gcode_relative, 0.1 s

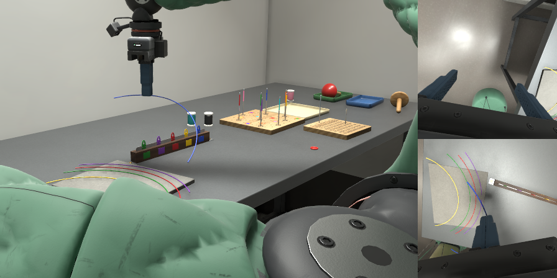R 846 -200 189, 0 0 -100, 56 -83 0, 0. L 877 236 168, 0 0 -100, 0 -100 0, 110. Camera -42 476 398, 69 -67 -28, -70 -72 1

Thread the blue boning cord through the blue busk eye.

T1 G91 G1 X-3.2 Y-21.5 Z-0.7 A0.0 B-0.1 C-1.6 S0.5
T2 G91 G1 X0.0 Y-0.1 Z0.0
